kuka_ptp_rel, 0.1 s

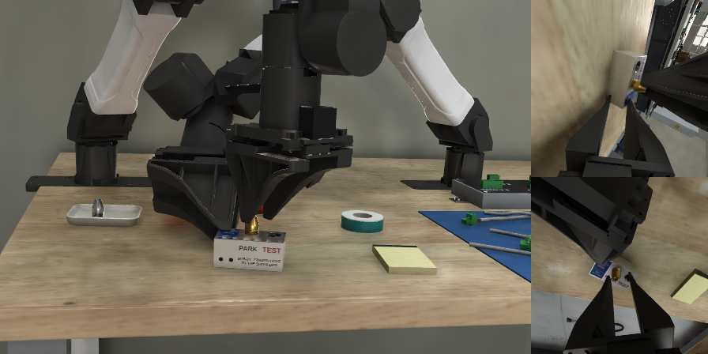R joints 25 44 58 76 90 -3, 440 -123 55, 2 1 -100, -47 88 0, 26. L joints 66 50 80 6 131 -58, 418 -151 25, 82 -22 -53, 51 -16 85, 25. Camera 1105 -252 226, -96 20 -20, 19 98 5

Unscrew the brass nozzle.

R: PTP_REL {A1 -1.26, A2 -0.36, A3 1.36, A4 -0.62, A5 -0.12, A6 11.11}
L: GRIP(24.3)
